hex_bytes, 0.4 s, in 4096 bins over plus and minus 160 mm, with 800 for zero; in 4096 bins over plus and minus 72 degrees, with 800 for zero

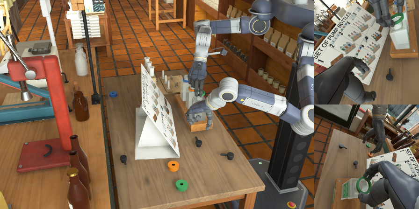R 188 679 1229, 2 100 2, -31 3 -95, 41, tips 15 19 124, 24 74 125, 6 75 125, -10 43 56, -22 42 51. L 163 716 1014, 0 100 1, 79 0 -62, 57, tips 15 -11 124, 24 -83 126, 7 -83 126, -10 -40 66, -21 -39 60. Base. Camera 861, -1 52 85, 100 2 0

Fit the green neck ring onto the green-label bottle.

8007FE86D800800800BB380080080080080080080080080080080080080080080080080080080080080065C800800800800800800800800800800800800800800800800800800
